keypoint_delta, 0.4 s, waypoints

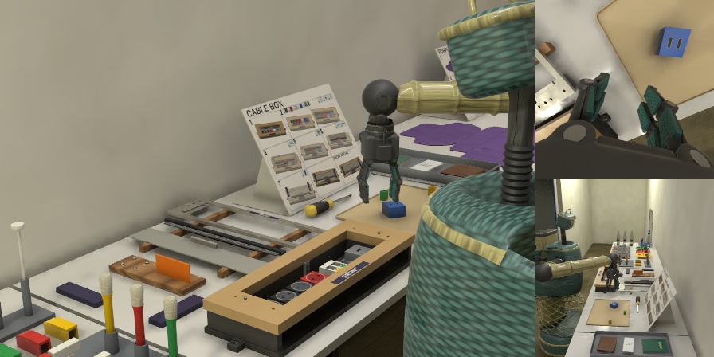R 254 599 1757, 0 100 -1, 100 0 9, 59. Base. Camera 698, -1 30 95, 100 2 0

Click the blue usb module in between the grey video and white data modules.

R550516598504500487498500515 B500500500
